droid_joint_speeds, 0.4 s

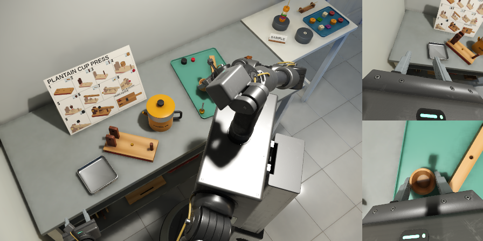R joints 126 140 -145 117 -35 -38 -102, 235 -594 60, 47 -25 -85, -47 -88 0, 56. L joints 17 62 -29 121 -34 -13 -115, 512 269 233, 62 -61 -50, -71 -71 -1, 54. Torso joints 888. Base. Camera 119 506 1435, 10 -52 -85, -96 -27 5

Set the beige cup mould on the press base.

[-0.03, -0.02, 0.01, 0.02, -0.01, 0.00, 0.04, 0.58, 0.00, 0.00, 0.00, 0.00, 0.00, 0.00, -0.01, 0.51, 0.002, 0.000, 0.000, 0.000]
